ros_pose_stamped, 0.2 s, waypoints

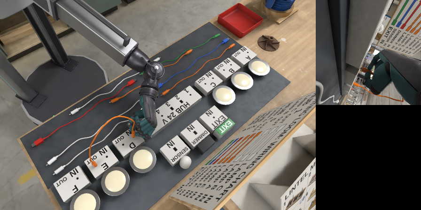R 784 -273 66, -36 -88 -30, 92 -38 2, 0, tips 17 36 105, 20 56 104, 7 33 74, -7 29 69, -17 29 64. Base. Camera 984 -482 769, -22 44 -87, 89 46 1
pose: {position: {x: 0.7842, y: -0.2725, z: 0.0658}, orientation: {x: 0.674, y: 0.442, z: -0.486, w: 0.337}}
gripper: {position: 0.0000}
thumb: {thumb_x: 0.0171, thumb_y: 0.0364, thumb_z: 0.1052}
index: {index_x: 0.0197, index_y: 0.0562, index_z: 0.1040}
middle: {middle_x: 0.0068, middle_y: 0.0328, middle_z: 0.0741}
ring: {ring_x: -0.0074, ring_y: 0.0286, ring_z: 0.0689}
little: {little_x: -0.0175, little_y: 0.0295, little_z: 0.0636}
base: {forward: 0.0000, left: 0.0000, turn_left: 0.000}

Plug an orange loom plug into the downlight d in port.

pose: {position: {x: 0.7842, y: -0.2747, z: 0.0603}, orientation: {x: 0.674, y: 0.443, z: -0.487, w: 0.337}}
gripper: {position: 0.0001}
thumb: {thumb_x: 0.0201, thumb_y: 0.0573, thumb_z: 0.0902}
index: {index_x: 0.0237, index_y: 0.0382, index_z: 0.0890}
middle: {middle_x: 0.0068, middle_y: 0.0338, middle_z: 0.0781}
ring: {ring_x: -0.0084, ring_y: 0.0295, ring_z: 0.0699}
little: {little_x: -0.0175, little_y: 0.0315, little_z: 0.0636}
base: {forward: 0.0000, left: -0.0001, turn_left: 0.000}
